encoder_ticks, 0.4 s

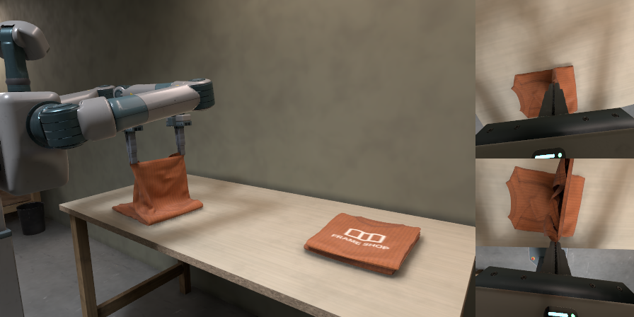R joints 100 19 -86 126 -78 93 113, 415 -29 245, 0 -5 -100, -10 -99 5, 3. L joints 100 8 -94 77 101 -87 -117, 650 -52 244, 0 -5 -100, -10 -99 5, 2. Torso joints 709. Base. Camera -356 -1199 503, 76 62 -19, 63 -78 -3
3187,2263,1065,3481,1165,3102,3334,3,3188,2135,983,2920,3201,1055,716,2,709,0,0,2048

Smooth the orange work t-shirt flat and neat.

3226,2359,1111,3523,1234,3130,3291,0,3227,2042,994,2823,3232,1019,716,0,709,0,0,2048
